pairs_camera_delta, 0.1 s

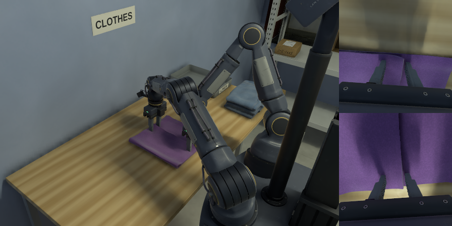R 99 142 1292, -4 85 53, 62 -39 68, 40. L -70 62 1404, -5 85 53, 62 -38 68, 41. Base. Camera 842, 3 -84 -55

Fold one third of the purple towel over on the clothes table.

R: position x=+0 y=+2 z=+2 grip=+1 | L: position x=+0 y=+2 z=+1 grip=-1 | base forward=+0 left=+0 turn_left=+0.0
